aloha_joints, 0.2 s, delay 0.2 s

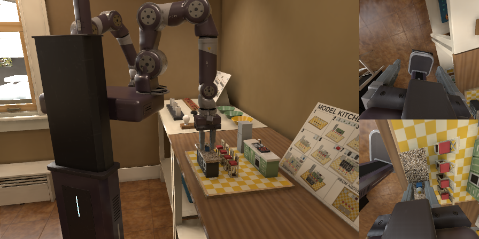R joints 81 4 68 107 -13 1 -97, 93 -398 110, 0 0 -100, 48 -88 0, 30. L joints -13 35 24 93 0 28 13, 452 98 163, 0 0 -100, 0 -100 0, 94. Torso joints 827. Base. Camera -823 -620 493, 90 33 -28, 34 -94 -2
[-0.225, 0.611, 0.427, 1.621, -0.002, 0.483, 0.227, 1.00, 1.416, 0.071, 1.183, 1.875, -0.222, 0.014, -1.698, 0.32, 0.827, 0.000, 0.000, 0.000]

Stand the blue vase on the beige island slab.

[-0.225, 0.611, 0.427, 1.621, -0.002, 0.483, 0.227, 1.00, 1.412, 0.073, 1.175, 1.878, -0.219, 0.016, -1.696, 0.32, 0.827, 0.000, 0.000, 0.000]
